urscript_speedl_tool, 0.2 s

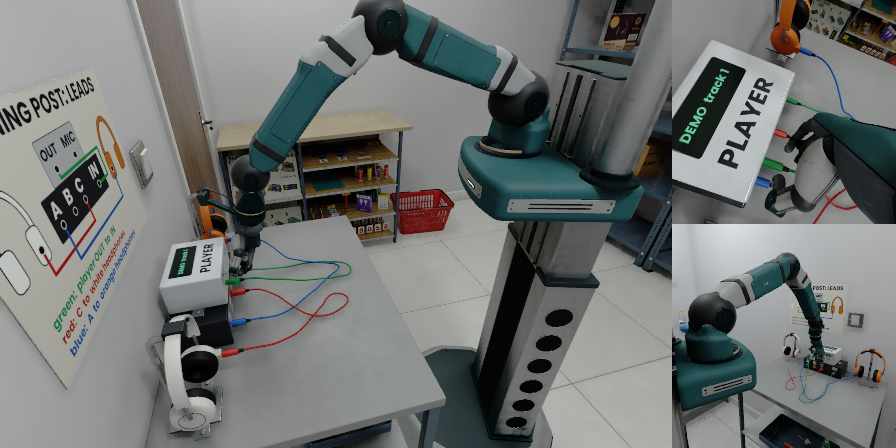R -237 483 591, -21 75 -63, -1 64 77, 22, tips 14 20 107, 17 70 108, 6 44 67. Base. Camera 594, -2 51 86, 100 4 0

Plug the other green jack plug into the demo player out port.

speedl(in_tool([-0.152, 0.029, -0.150, 0.03, 0.20, -0.06]), a=5)
rq_move(177)
set_thumb([0.012, 0.007, -0.011])
set_index([0.000, 0.000, 0.000])
set_middle([0.000, -0.004, 0.019])
set_base([0.000, 0.000, 0.00])
